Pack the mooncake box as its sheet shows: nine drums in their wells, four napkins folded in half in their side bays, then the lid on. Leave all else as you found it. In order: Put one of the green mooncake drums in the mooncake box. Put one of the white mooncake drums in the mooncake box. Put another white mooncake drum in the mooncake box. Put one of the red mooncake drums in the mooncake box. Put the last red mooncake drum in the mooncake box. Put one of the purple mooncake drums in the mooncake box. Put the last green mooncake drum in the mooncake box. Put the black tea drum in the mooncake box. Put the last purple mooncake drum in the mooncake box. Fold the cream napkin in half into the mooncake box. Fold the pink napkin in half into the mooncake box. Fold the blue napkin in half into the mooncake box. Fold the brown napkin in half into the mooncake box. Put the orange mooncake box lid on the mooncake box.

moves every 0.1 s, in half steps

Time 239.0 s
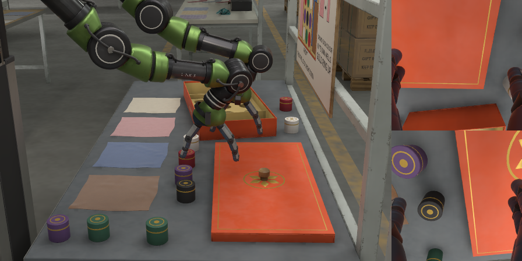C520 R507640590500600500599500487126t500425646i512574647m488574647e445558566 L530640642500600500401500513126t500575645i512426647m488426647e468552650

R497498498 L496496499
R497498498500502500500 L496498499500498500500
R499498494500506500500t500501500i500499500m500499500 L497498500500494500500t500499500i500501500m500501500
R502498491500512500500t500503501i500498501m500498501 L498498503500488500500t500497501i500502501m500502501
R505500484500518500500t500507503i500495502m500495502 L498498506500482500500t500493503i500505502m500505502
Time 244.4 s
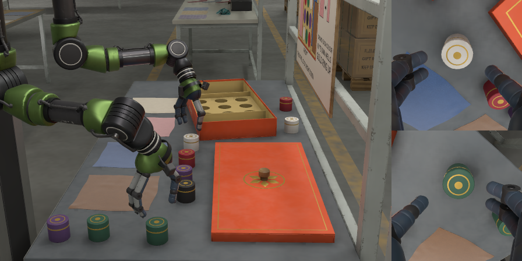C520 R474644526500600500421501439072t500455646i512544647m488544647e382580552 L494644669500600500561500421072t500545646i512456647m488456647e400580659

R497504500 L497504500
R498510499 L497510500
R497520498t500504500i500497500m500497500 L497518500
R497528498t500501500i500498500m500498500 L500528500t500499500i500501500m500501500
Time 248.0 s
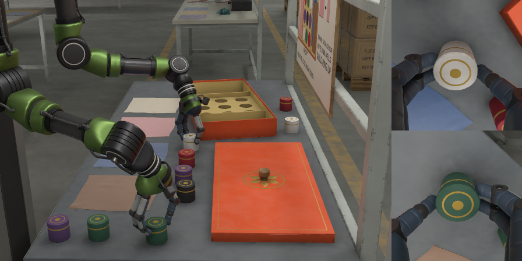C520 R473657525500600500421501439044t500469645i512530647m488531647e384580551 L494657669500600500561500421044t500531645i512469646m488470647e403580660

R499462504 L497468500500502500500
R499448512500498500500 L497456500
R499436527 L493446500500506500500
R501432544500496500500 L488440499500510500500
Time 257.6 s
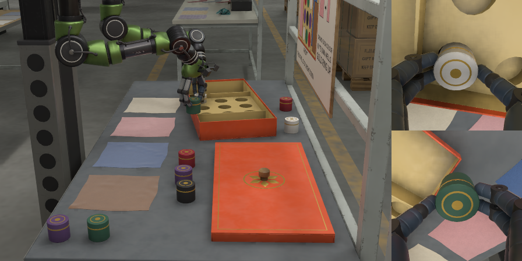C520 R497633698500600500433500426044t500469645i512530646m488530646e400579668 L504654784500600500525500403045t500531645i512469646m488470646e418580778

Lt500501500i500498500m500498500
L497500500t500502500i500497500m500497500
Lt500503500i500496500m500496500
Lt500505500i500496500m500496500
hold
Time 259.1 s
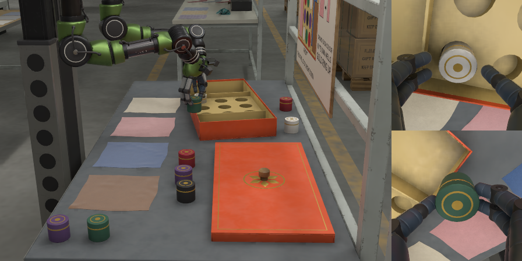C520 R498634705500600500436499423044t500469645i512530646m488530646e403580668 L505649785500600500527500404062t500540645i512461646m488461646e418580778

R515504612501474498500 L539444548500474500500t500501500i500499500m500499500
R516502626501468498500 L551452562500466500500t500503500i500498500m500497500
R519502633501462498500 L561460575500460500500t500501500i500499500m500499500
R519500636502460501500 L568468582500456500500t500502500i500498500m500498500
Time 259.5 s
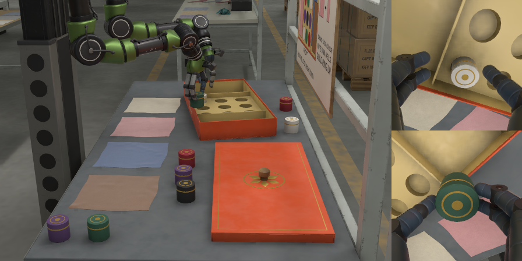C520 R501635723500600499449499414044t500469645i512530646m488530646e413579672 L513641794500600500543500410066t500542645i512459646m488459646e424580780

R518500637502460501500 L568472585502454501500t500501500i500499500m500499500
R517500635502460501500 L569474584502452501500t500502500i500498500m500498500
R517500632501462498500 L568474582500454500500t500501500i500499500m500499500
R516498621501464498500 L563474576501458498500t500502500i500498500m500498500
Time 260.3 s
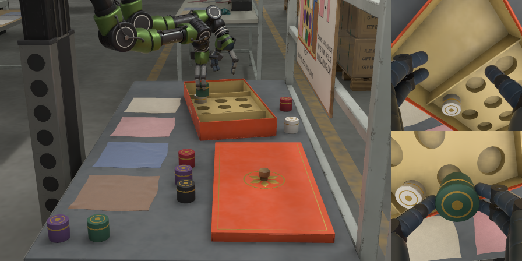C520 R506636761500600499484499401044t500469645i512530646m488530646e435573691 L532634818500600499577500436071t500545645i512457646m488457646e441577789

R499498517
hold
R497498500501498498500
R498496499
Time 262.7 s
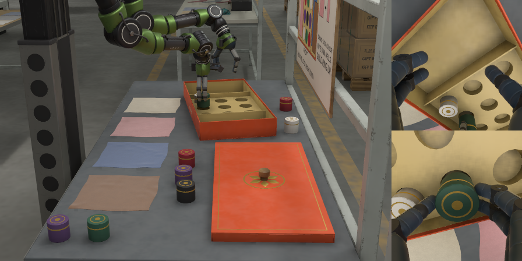C520 R507648763500600500487500401044t500469645i512530646m488530646e438571694 L533633819500600500579500438071t500545645i512457646m488457646e442577790

R498504499
hold
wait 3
R497500498
R496502499
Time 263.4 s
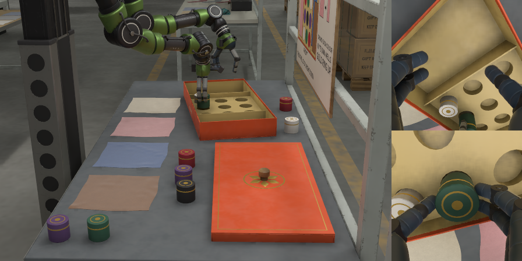C520 R507649763500600500487500401044t500469645i512530646m488530646e438571694 L533633819500600500579500438071t500545645i512457646m488457646e442577790

R496506499502500501500
R496508499
R498510499
R498510499
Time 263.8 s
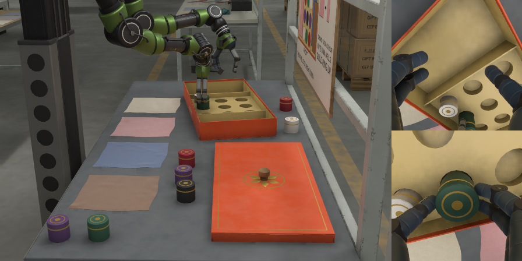C520 R507650763499600500487500401044t500469645i512530646m488530646e439571694 L533633819500600500579500438071t500545645i512457646m488457646e442577790

R498510499
R498510499
R498512499
R497512498
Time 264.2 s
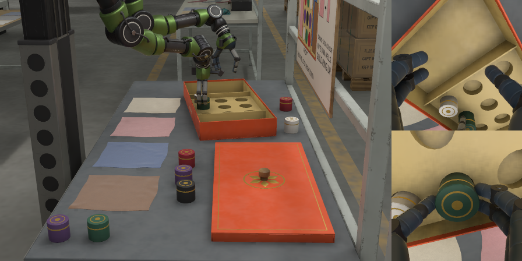C520 R507652763499600500487500401044t500469645i512530646m488530646e440570695 L533633819500600500579500438071t500545645i512457646m488457646e442577790

R497512498
R498510499
R498510499
R498510499
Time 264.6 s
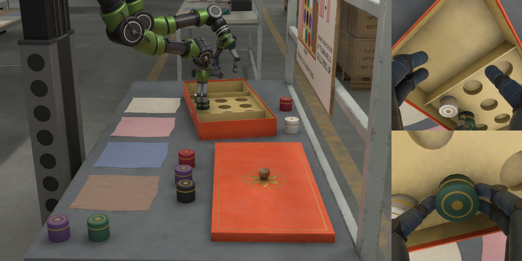C520 R507654763499600500487500401044t500469645i512530646m488530646e440570695 L533633819500600500579500438071t500545645i512457646m488457646e442577790

R498508499
R497498498
hold
hold
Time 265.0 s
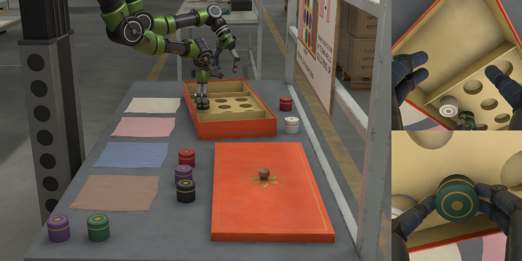C520 R507655763500600500487500401044t500469645i512530646m488530646e440570695 L533633819500600500579500438071t500545645i512457646m488457646e442577790

R498498499
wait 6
Rt500511498i500490498m500490498
Rt500504499i500497499m500497499
Rt500499500i500501500m500501500
Rt500498500i500502500m500502500
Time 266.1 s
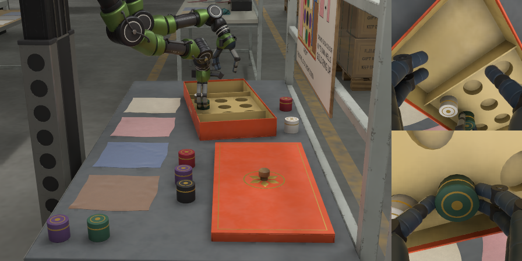C520 R507655763499600500487500401047t500467645i512531646m488531646e440570695 L533633819500600500579500438071t500545645i512457646m488457646e442577790

Rt500497500i500503500m500503500
Rt500496500i500504500m500504500
hold
Rt500498500i500503500
Rt500497500i500504500m500504500
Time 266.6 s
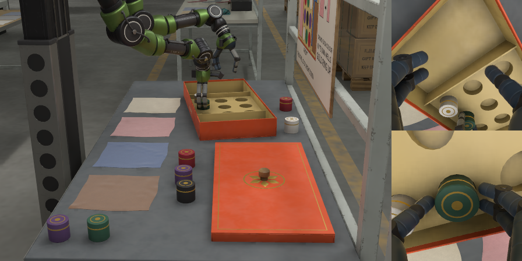C520 R507655763499600500487500401054t500463645i512535646m488535646e440570695 L533633819500600500579500438071t500545645i512457646m488457646e442577790

R497496498i500504500
R497492498t500497500m500504500
R498480496i500502500
R499468494500502500500t500498500i500502500
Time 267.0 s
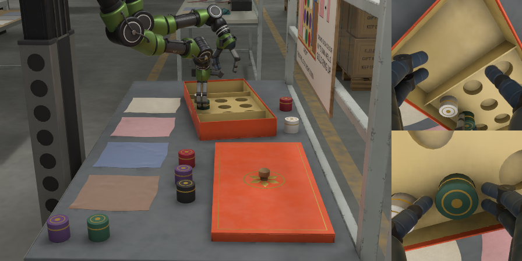C520 R507653763499600500487500401061t500460645i512538646m488539646e440570695 L533633819500600500579500438071t500545645i512457646m488457646e442577790

R501454488500508500500
R506446479500514500500t500498500i500502500m500502500
R510446467500522500500
R516450457500528500500t500498500i500502500
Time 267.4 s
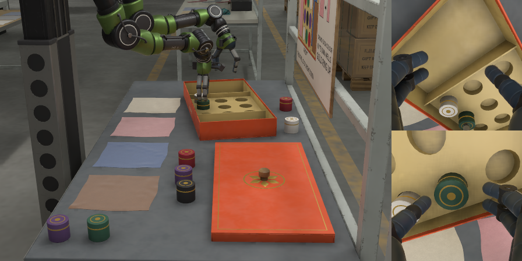C520 R508645760500600501478500402064t500459645i512540646m488540646e437572692 L533633819500600500579500438071t500545645i512457646m488457646e442577790

R520462445500536500500
R524470436500542500500i500502500m500502500
R525478431500546500500
R527480430500548500500t500498500i500502500
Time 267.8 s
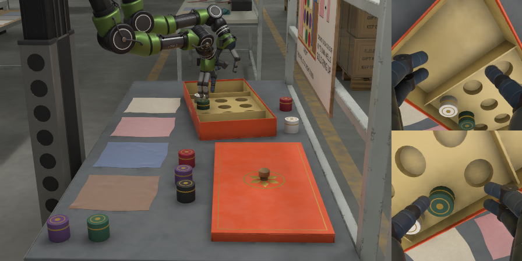C520 R512640750499600501457500410067t500458645i512541646m488542646e433574687 L533633819500600500579500438071t500545645i512457646m488457646e442577790

R527482430498548499500
R528482428498548499500i500502500m500502500
R527484430498546499500
R525484431500544500500t500499500
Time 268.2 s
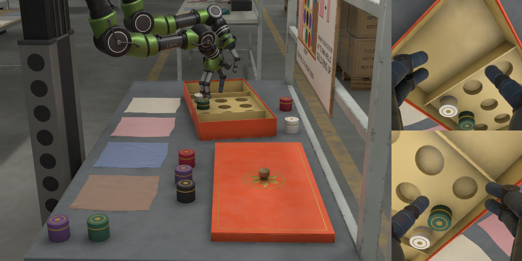C520 R517638739500600501434500424070t500456645i512543646m488543646e431576683 L533633819500600500579500438071t500545645i512457646m488457646e442577790

R522486439500540500500
R519488449500534500500
R514490463498526499500
R508492473498516499500
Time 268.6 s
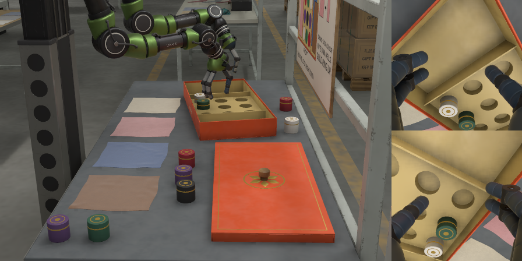C520 R520636731500600501422500438071t500455645i512543646m488543646e429576681 L533633819500600500579500438071t500545645i512457646m488457646e442577790

R504494485498510499500
R502496491
hold
hold
hold
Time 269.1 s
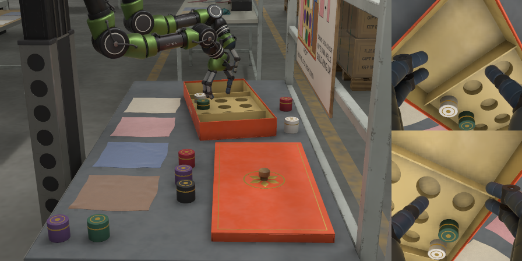C520 R521636730500600500420500440071t500455645i512543646m488543646e429576680 L533633819500600500579500438071t500545645i512457646m488457646e442577790

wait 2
Re500506500 Le502506501
L498496499
Re500520500 Le502518501
Re500526500 Le502524501
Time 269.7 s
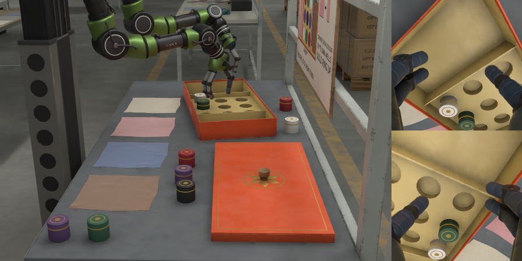C520 R521636730500600500420500440071t500455645i512543646m488543646e429578680 L533633819500600500579500438071t500545645i512457646m488457646e442578790

R497498498e502532501 Le502532501
Re502536501 Le503536502
Re504540501 Le504540501
Re504544501 L497496498e506544502
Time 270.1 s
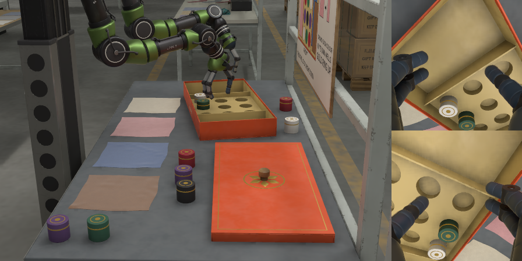C520 R521635729500600500420500440071t500455645i512543646m488543646e429583680 L533633819500600500579500438071t500545645i512457646m488457646e443583790

Re506548502 Le508546503
R498496499e508550503 Le509550505
Re509552505 Le509552505
Re509552505 Le511552506
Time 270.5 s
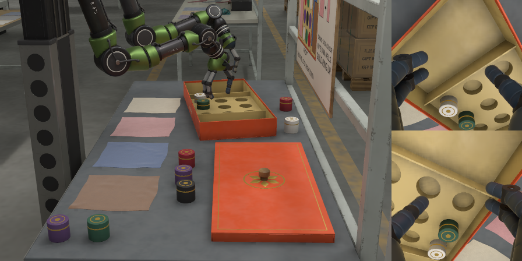C520 R521635729500600500420500440071t500455645i512543646m488543646e430591681 L533633819500600500579500438071t500545645i512457646m488457646e443591790

Re511552506 Le512552507
Re514552505 Le514552508
Re514552505 Le515552507
Re515552507 Le517550508
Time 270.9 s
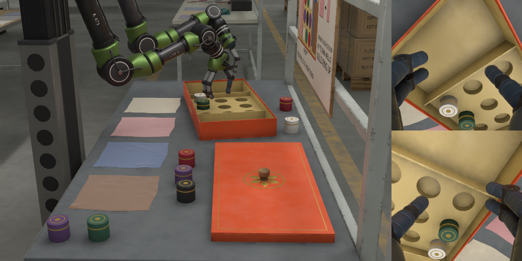C520 R521635729500600500420500440071t500455645i512543646m488543646e431600681 L533633819500600500579500438071t500545645i512457646m488457646e445600791

Re515550507 Le517550508
Re517550508 Le518550509
Re517550508 Le520550510
Re518550509 L498498499e520550510
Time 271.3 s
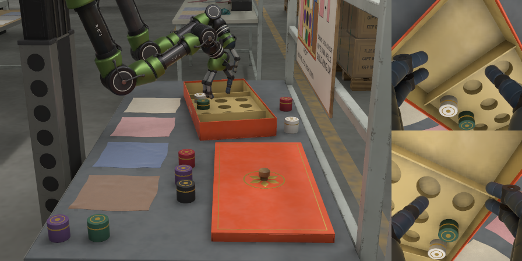C520 R521635729500600500420501440071t500455645i512543646m488543646e433608682 L533633819500600500579500438071t500545645i512457646m488457646e447608792

R498500499e520550510 Le521548511
Re520548510 Le521546511
Re518540509 Le520540510
Re517534508 L498500499e517534508
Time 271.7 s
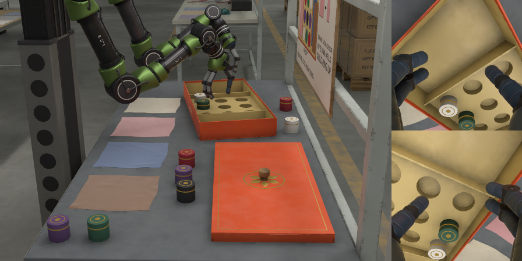C520 R521635730500600500420500440071t500455645i512543646m488543646e436616684 L533633819500600500579500438071t500545645i512457646m488457646e451616794

Re514526505 Le515526507
Re511522506 Le511522506
hold
R498500499e506512502 Le508512503
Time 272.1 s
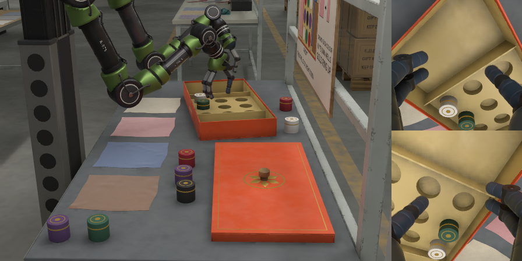C520 R521635729500600500420500440071t500455645i512543646m488543646e438620685 L533633819500600500579500438071t500545645i512457646m488457646e452619795

hold
hold
hold
hold
R502500497500496500500 L502500494501502498500
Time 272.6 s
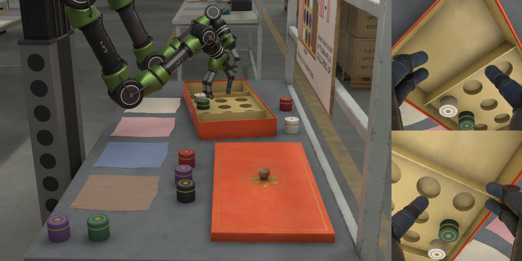C520 R521635730500600500420500440071t500455645i512543646m488543646e438620685 L533633819500600500579500438071t500545645i512457646m488457646e453620795

R509500495498494499500 L507500488502506497500
R521502489495488496500 L519502479505510496500
R532502484495482494500 L529502469506516495500
R549504479492474491500 L542504459509522492500
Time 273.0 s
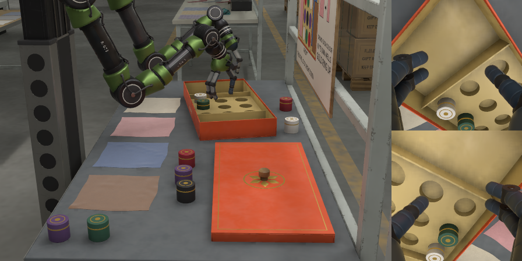C520 R525636728502600498425500434071t500455645i512543646m488543646e440620685 L537634816502600502575500433071t500545645i512457646m488457646e454620794

R561504474490468490500 L552506449511528489500
R570504471490464487500 L560508442513534487500
R574504469488462486500 L565508439512536484500
R577504469489460484500 L567508436513536483500
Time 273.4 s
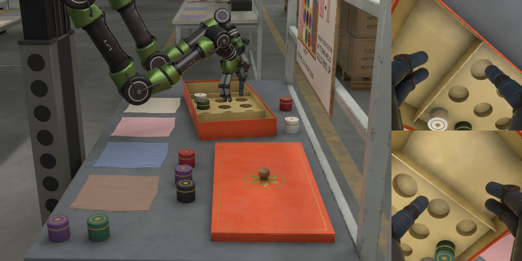C520 R537637724509599493439500421071t500455645i512543646m488543646e446617685 L547635807510599508561500421071t500545645i512457646m488457646e457619792

R580504468491458483500 L567506436512536481500
R580504468491458483500 L566508434512538481500
R580504465492458481500 L567508436510538480500
R578506467492458481500 L568508434509538479500
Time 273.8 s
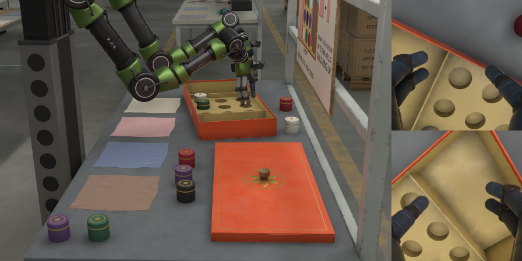C520 R550638719521597491459500409071t500455645i512543646m488543646e453614684 L559637797522597511544500410071t500545645i512457646m488457646e461618789

R580504465493458480500 L568508434507538480500
R580504465495460481500 L567508436506538479500
R578504467497460480500 L567508436506538479500
R576508467497462480500 L565510439505536481500
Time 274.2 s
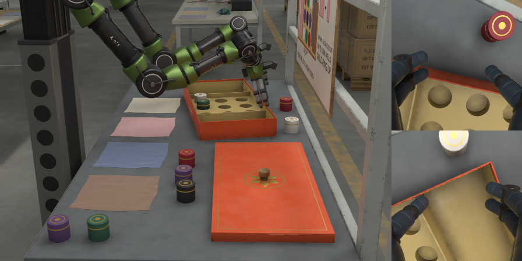C520 R563639714532594494481500402071t500455645i512543646m488543646e460610682 L570638787535593509524500403071t500545645i512457646m488457646e466616786

R572512469499462482500 L564512440502532481500
R568516471498468483500 L560518445501528483500
R560522475500474487500 L554524453501524486500
R549530482500480490500 L548530461501518488500
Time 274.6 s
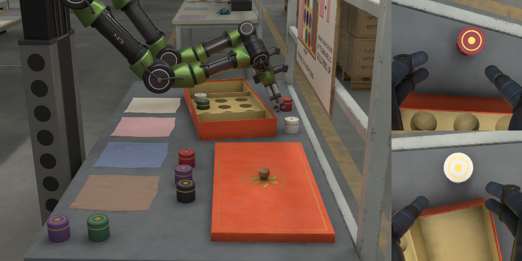C520 R575642709541591500499500400071t500455645i512543646m488543646e466606679 L580642778543590504508500400071t500545645i512457646m488457646e470613785

R541534486500486493500 L542536469502512491500
R532534492 L534534476
R522530494501496496500 L525532481501504496500
R515522494 L515524487
